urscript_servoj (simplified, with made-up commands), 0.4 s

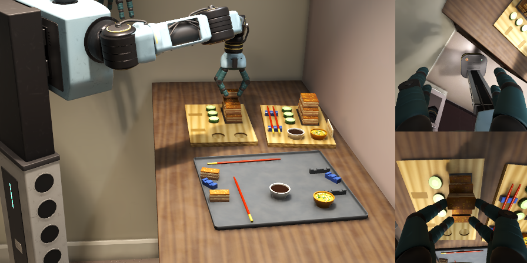R joints 97 15 -113 59 106 -80 78, 573 -121 99, -6 -7 -100, 80 -60 0, 43, tips 19 -29 131, 19 30 131, -19 22 130, -19 -21 130. L joints 149 59 -118 122 -53 97 -33, 349 219 335, 0 0 -100, 0 -100 0, 112, tips 19 66 131, 19 -66 131, -19 -66 131, -19 66 131. Torso joints 732. Base. Camera -676 -1403 789, 59 69 -43, 76 -65 2
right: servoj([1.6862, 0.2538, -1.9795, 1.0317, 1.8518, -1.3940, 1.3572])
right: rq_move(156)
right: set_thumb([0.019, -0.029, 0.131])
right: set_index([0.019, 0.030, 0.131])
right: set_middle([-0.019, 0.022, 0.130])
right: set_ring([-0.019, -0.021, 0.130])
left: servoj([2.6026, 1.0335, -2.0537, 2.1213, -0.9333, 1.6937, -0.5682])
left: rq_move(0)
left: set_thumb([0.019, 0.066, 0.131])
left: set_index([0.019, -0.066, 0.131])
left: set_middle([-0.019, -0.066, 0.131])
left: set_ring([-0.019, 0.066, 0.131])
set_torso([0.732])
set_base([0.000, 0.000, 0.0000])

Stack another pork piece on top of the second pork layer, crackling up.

right: servoj([1.6741, 0.2531, -1.9813, 1.0302, 1.8443, -1.3818, 1.3585])
right: rq_move(155)
right: set_thumb([0.019, -0.031, 0.131])
right: set_index([0.019, 0.031, 0.131])
right: set_middle([-0.019, 0.023, 0.130])
right: set_ring([-0.019, -0.023, 0.130])
